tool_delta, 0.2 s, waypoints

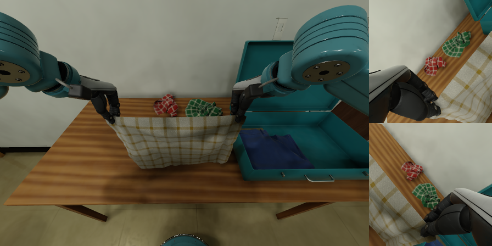R 152 256 275, 1 100 -6, -18 6 98, 0, tips 14 42 126, 22 53 126, 4 50 126. L -203 256 272, -1 100 -6, -17 -6 -98, 0, tips 14 -39 125, 21 -52 126, 4 -51 125. Base. Head 0 46. Camera 581, 0 72 70, 100 0 0

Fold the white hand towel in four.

R503485514505500500500t501516495i499491497m500495498 L502515514495500500500t502488496i499510496m500502499 B500500500 E500500
